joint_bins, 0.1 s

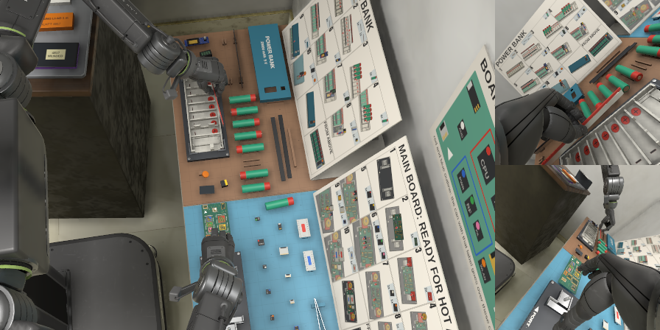R joints 98 52 -117 119 102 -35 -30, 409 -101 935, 0 0 -100, 9 100 0, 81, tips 13 -10 103, 18 89 104, 3 90 105, -11 90 102, -24 88 86. L joints 92 78 -117 125 32 -49 72, 469 310 914, 8 3 -100, -100 0 -8, 0, tips 13 -33 105, 20 -45 106, 5 -43 105, -8 -35 52, -18 -34 47. Torso joints 745. Base. Camera 417 -417 2140, 7 39 -92, 99 -16 1

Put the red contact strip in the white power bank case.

128 128 128 128 128 128 128 255 128 128 128 128 128 128 128 128 128 128 128 128 128 128 128 128 128 128 128 128 128 128 0 128 128 128 128 128 128 128 128 128 128 128 128 128 128 128 128 128 128 128
